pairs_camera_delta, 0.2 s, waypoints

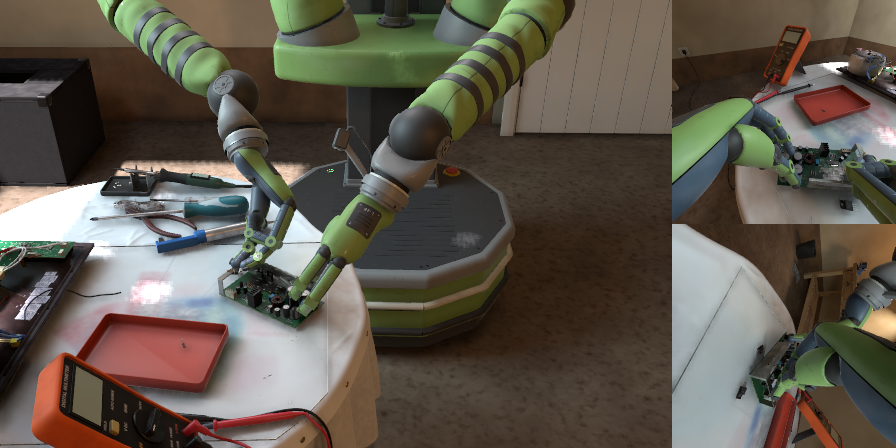R -132 49 994, -36 91 -20, 91 29 -29, 0, tips 16 35 146, 16 49 144, 6 34 80. L -38 86 947, -46 67 57, 27 -51 82, 27, tips 15 -19 148, 24 -58 144, 6 -65 142. Camera 604, -2 -85 -52

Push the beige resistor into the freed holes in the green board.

R: position x=-1 y=+2 z=-4 thumb thumb_x=-1 thumb_y=+2 thumb_z=+0 index index_x=+0 index_y=-2 index_z=-1 middle middle_x=+0 middle_y=+0 middle_z=+1 | L: position x=+0 y=+5 z=+4 rotation rx=-0.1 ry=+0.1 rz=+0.0 grip=-15 thumb thumb_x=+1 thumb_y=-27 thumb_z=-1 index index_x=-5 index_y=+21 index_z=-9 middle middle_x=+0 middle_y=+5 middle_z=-1
